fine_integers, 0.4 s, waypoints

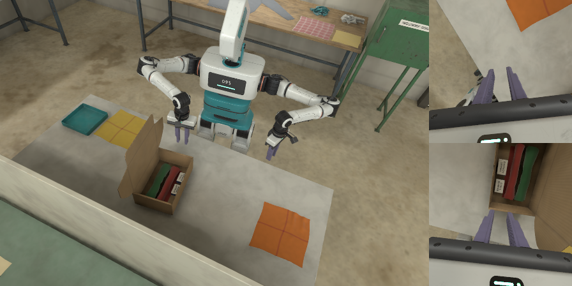R 485 -117 268, 0 0 -100, 3 -100 0, 30. L 388 323 226, 0 0 -100, 91 -42 0, 30. Base. Camera 1344 238 1327, -64 -14 -75, -30 95 7
48522,-11690,26816,31401,510,3,3049,38777,32293,22633,-26492,-16847,-31,2978,0,0,0

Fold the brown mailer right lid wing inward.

46471,-12948,28516,30509,7529,-33,3049,38745,32322,22666,-26493,-16847,-38,2978,-5,-7,1
